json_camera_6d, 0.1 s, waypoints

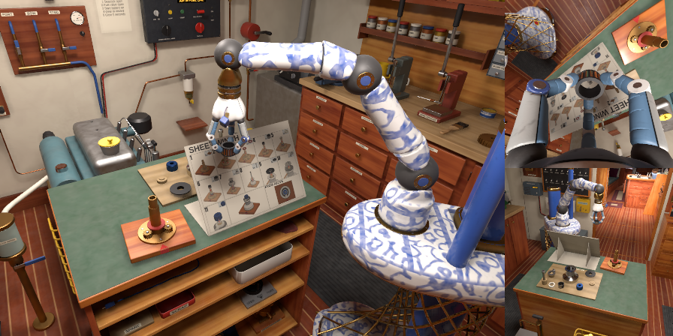R -65 -60 971, -4 85 53, -83 -33 46, 37, tips 0 -26 146, 23 14 146, -23 13 146. Base. Camera 793, 3 -85 -53
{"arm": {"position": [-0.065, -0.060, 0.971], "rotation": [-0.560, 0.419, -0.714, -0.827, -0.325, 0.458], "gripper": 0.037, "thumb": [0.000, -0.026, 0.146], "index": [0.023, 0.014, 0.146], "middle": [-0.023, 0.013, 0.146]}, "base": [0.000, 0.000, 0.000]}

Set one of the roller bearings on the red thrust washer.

{"arm": {"position": [-0.064, -0.062, 0.972], "rotation": [-0.560, 0.413, -0.718, -0.827, -0.327, 0.457], "gripper": 0.022, "thumb": [0.000, -0.012, 0.141], "index": [0.008, 0.004, 0.139], "middle": [-0.008, 0.002, 0.139]}, "base": [0.002, 0.004, 0.001]}
